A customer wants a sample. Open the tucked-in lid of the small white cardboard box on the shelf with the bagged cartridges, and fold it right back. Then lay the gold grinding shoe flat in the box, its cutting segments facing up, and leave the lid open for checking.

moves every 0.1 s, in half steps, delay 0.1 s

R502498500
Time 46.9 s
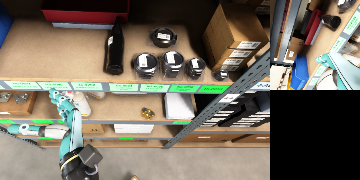C561 R447588289408489537530539587096t515488623i521606624m504606625r487607622l472604602e427596170

Rm500498500
Ri498500500m500481499r500489501l500498501
Ri496500500m500456485r500458494l502476507
Ri495500500m502446462r502437467l506446496
Rm502460457r503451448l507440468
Ri498500500m502484470l505463455
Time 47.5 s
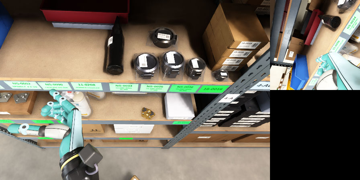C561 R447587289408489537530539587072t515488623i516604624m506545585r490540580l478541585e427596170

Rl501490466
Rm500499494l500500486
Ri499500500m500500496r500500495l500501494
R506498497500500498500t500503501i500496501m500500497
R512500497502500496500t500507502i500493502
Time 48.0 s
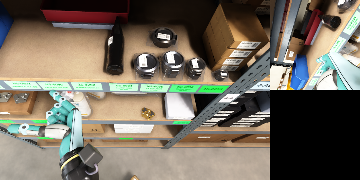C561 R447588289408490537530539587071t515488623i515604624m506544575r490540567l479539560e428596170

R526500495501498490500t500510501i500491501
R540500494502498484500t500511500i500490500
R557500490504496478500t500509499i500490496
R571502489503496472500t500508494e513470547
R574502493503496470500t500504497i500496495e483492594
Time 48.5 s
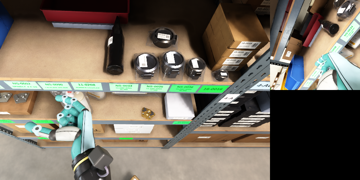C561 R458589287406503535534532588045t515506622i515588622m506544575r490540566l479539560e430591175

R554502497504496476500t500504496i500499498e468512604
R528502499t500507502i500492498m500500498r500501499l500500499e473514573
Rt501501499i500500499m500500499r500501500e489508533
Rt498499498i500501499
Rm500500501
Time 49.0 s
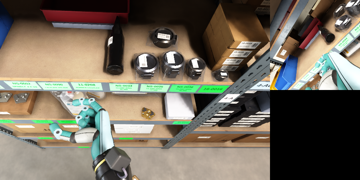C561 R463589287407511534536528589041t516509620i515585619m506544573r490541566l478539559e426593189

Rt500499498l501500501
Rt501500499
hold
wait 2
R504498498e497502508
hold
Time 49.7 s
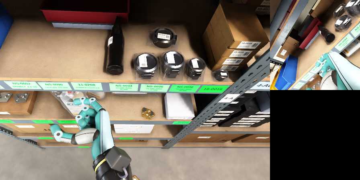C561 R463589287406511534535528589042t515508618i515586619m506544574r490541566l479539560e426593189

hold
hold
Ri501499501m500497500r500497500l501498500
Ri506494504m500497504r500498505l501500506
Ri506502503m499504510r499502509l500502508
Ri505517499m499504510r498502510l498501508
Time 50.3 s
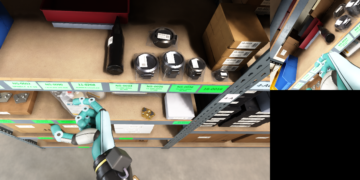C561 R464589287406511534535528589040t515508618i520583622m506542579r490539572l480539565e425593190

Ri503517499m499505510r498503510l498502508
Ri502517497m500506510r499504510l498503508
Ri502517495m500507510r500505510l499504508
Ri502517494m500508510r500506510l499505508
Ri502516493m500509509r500507509l500506508
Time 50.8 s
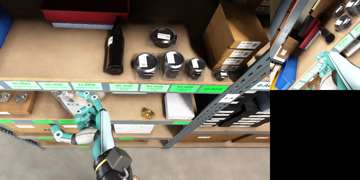C561 R464589287406511534535528589062t515508618i524616616m505554598r488547590l476544580e425593190

Ri501516492m500510509r500508509l500507507
Ri501515491m500511508r500509508l500508507
Ri501515489m500512507r499510508l499509507
Ri501512490m500513506r499511507l499509506
Ri501508493m500513505r499512507l499510505
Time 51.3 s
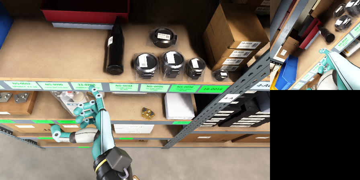C561 R464589287406511534535528589082t515508618i526638602m505571609r488561602l476556590e425593190

Ri501505495m500514504r500513506l499511505
Ri500503497m500515503r500513505l498511504
R500500500m500515502r499514504l498511503
R500506500m500516501r499515503l498512502e500508500
R500514500m500516500r499515502l498512501e498516502
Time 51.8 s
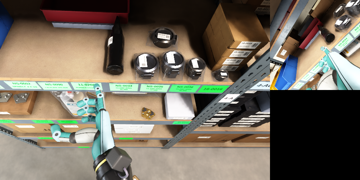C561 R463590287406511534535528589096t515508618i527643597m505595615r487583611l473574597e425594190

R498524502m500516499r499515500l498513500e498526504
R496532502m500513499r499516499l497513499e496534504
R494542505m500510499r499516498l497513498e494542505
R494550505m500508500r499513498l497511498e493546507
R495554507m500506501r499510499l498508499e493548507
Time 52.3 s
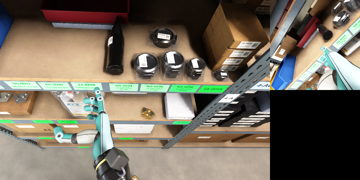C561 R462598288406511534535528589096t515508618i527643597m505615614r485608610l469595595e424601191

R495552507m500505501r500507500l499506500e493548507
R494548505m500506500r500506500l499505500e495548507
R496546504m500506500r500506500l499505500e495548507
R496546504m500506500r499506500l499505499e495550507
R496548504m500506500r499506499l499505499e495550507
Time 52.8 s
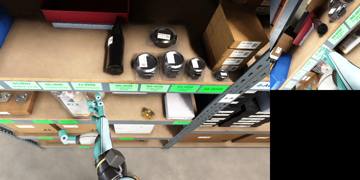C561 R461610290406511534535528589096t515508618i527643597m505625615r485619610l467604595e423612192

R494548505m500506499r499506499l499505499e493550507
R494548505m500506499r500506499l499504499e493548507
R494546505m500506498r500505499l499505498e495546507
R496544504m500506498r500506498l499505498e495546507
R496544504m500506498r500506497l499504498e495546507
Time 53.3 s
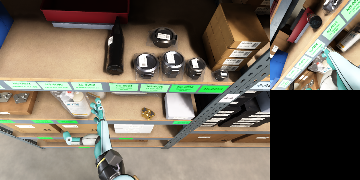C561 R459620291406511534535528589096t515508618i527643597m505636613r484629608l465613592e421623194

R496544504m500505498r500506497l499504498e495546507
R494544505m500505498r499505497l499504498e495546507
R494542505m500505498r499505498l499504498e494546505
R494542505m500505497r499504498l499504497e495546507
R496544504m500505497r500504497l499504496e495546507
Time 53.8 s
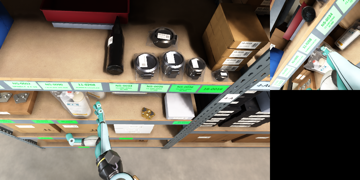C561 R458631292406511534535528589096t515508618i527643597m505645609r483638603l463619589e420633195

R496544504m500505496r500505496l499504496e495546507
R496544504m499505497r500505496e495546507
R496544504m499504496r500504497l499501499e495546507
R494546505m500503497e495548507
R494546505m500502498e495548507
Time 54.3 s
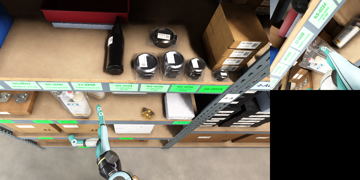C561 R457642294406511534535528589096t515508618i527643597m504652603r483645598l462623585e418644196

R494544505e495548507
R496544504e495548507
R496548504e495550507
R495552507e495552507
R495552507e493552507
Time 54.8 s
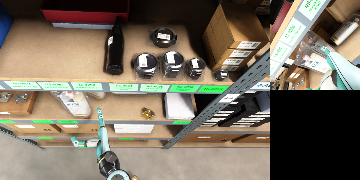C561 R455652295406511534535528589096t515508618i527643597m504653602r483645598l462623585e417655198

R494548505e493550507
R496544504e495548507
R494548505e495550507
R494548505e495550507
R494544505e495550507
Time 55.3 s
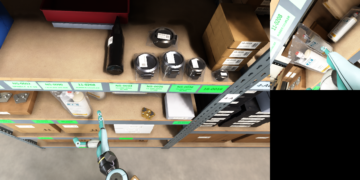C561 R454663297406511534535528589096t515508618i527643597m504653602r483645598l462623585e416666199

R496536502e497548506
R498526502e497538506
R500516502e498524504
R502508500
hold
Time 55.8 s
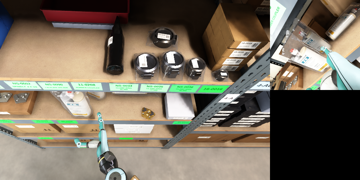C561 R453669297406511534535528589096t515508618i527643597m504653602r483645598l462623585e415673200

hold
hold
R512502501500500496500e495504527
R524502504499498490500e493504555
R541502504501498486500e496502585
R553502503502496482500e493514627
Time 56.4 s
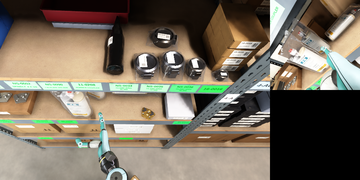C561 R456670298407514533536527589096t515508618i527643597m504653602r483645598l462623585e414674208

R560500502502496482500e501512637
R579500504503496474500e535472593
R603500504505496467500e574424535
R623502506506494459500e593404521
R631504507506494455500e596416535
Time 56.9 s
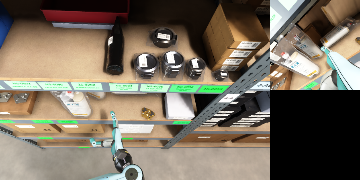C561 R473671299410531531538518591096t515508618i527643597m504653602r483645598l461623585e423665225

R633504507505494453500
R631504507506494455500
R629506507506494455500
R627508507505494453500
R623508508505494453500
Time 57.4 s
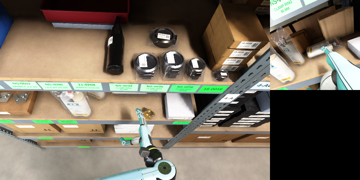C561 R505674301427562529536499593096t515508618i527643597m504653602r483645598l461623585e444651234

R617510508507494453500
R612514511507494453500
R608518511507494453500e564476516
R602520512505494453500
R598522512505494453500
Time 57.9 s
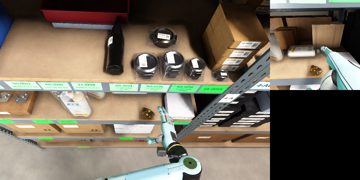C561 R529678303449581529529484595096t515508618i527643597m504653602r483645598l461623585e460644237

R590526515505494453500
R586528516506494455500
R582530516507494453500
R582530516507496453500
R576530515506496457500
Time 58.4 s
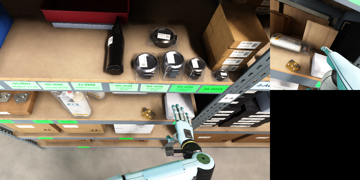C561 R550685307478593531516472595096t515508618i527643597m504653602r483645598l461623585e471641237

R568528513504496461500
R553522509505496469500
R537514506504498478500
R520506502
R508502501501500494500
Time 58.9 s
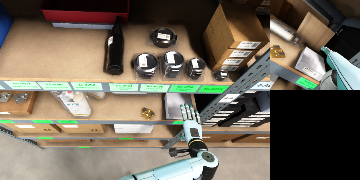C561 R563690310500594533506467594096t515508618i527643597m504653602r483645598l461623585e477639236

hold
hold
hold
R501502508498498500500
R502506522494498501500
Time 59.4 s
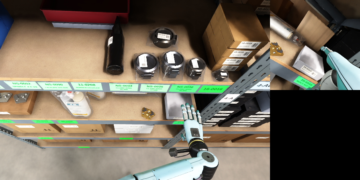C561 R564691311502594533504467594096t515508618i527643597m504653602r483645598l461623585e477639236

R504512544488496501500e531496509
R506518562484494500500e542498516
R507522574482494500500e547502529
R508522578482494500500e539512550
R507522574482494500500e527522574
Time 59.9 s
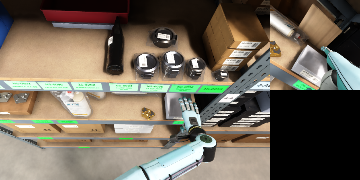C561 R565695324500598522501478598096t515508618i527643597m504653602r483645598l461623585e485639241

R507522568480494500500
R503522552478496500500
R502520536476498500500
R500520524474500499500
R500520516474500499500
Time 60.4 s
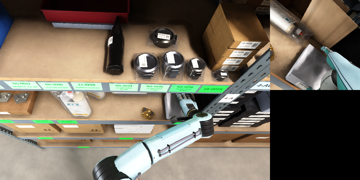C561 R566700335500600504498496600096t515508618i526643597m504653602r483645598l461623585e488646258

R499518510478500500500
R500512502484500500500
Rr499500499
R500508498492500501500i500498503m500495505r498501498
Ri500496505m500492509r497500499
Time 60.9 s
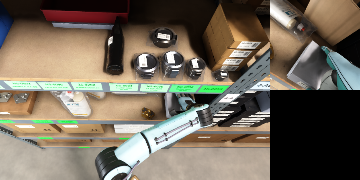C561 R566702336501600495498505600096t515507618i527646594m504656598r483647594l461623585e488649264

Ri500494508m500489512r497496503
Ri499492509r498493507
Ri499492509m499489512r500492510
Ri498488512m499485514r503490511
Ri497492509m499485514r505486513
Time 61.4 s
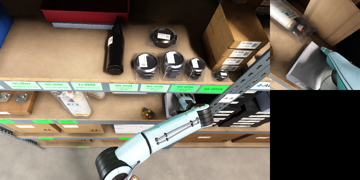C561 R566702336500600496498504600096t515506618i527642599m504652603r481644599l461623585e488649263

Rt500503500i497494507
Rt500505500m499488511r503490509
Ri497496504
Rt500506500
Rm500489510
Ri498497504r502491507
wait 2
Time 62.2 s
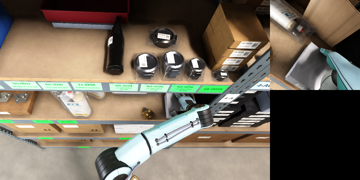C561 R566701336501600497498503600096t515505618i526641600m504651605r482641601l461623585e488649263

R497510492484502502500
R499508490480502500500
R499502488474502501500
R499496488468502501500
R499496488468502501500
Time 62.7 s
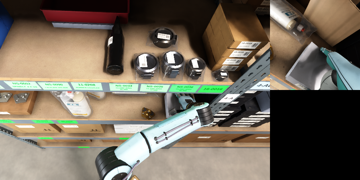C561 R566700336501600491498509600096t515505618i526642600m504651604r481641600l461623585e488650265

R499500488472500501500
hold
hold
hold
hold
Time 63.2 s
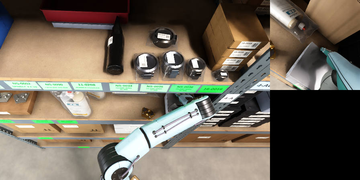C561 R566698335501599483498517599096t515505618i526642600m504651604r481641600l461623585e489651267

Rt499500500i500502498m500502498r499505495
Rt499500500i501503497m500503496r499508491
Rt501500500i501502497m500503497r498508490
R500508496t501500500m500499502
Ri501500500m500494508r500499502
Rm500492509r501495506
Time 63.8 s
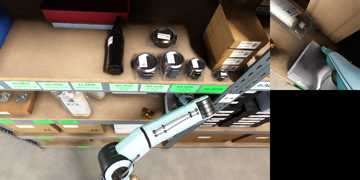C561 R566699334501598481498519598096t516505618i526646594m504657598r479650590l461623585e489652268

Rm500494507r501495506
Ri500499501r501496504
Ri499498502m500492508r501495506
Rm500491510r502492508
Ri499499501m500489511r503491510
Ri499501499m500487512r503490510
Ri500502497m500487512r503490510
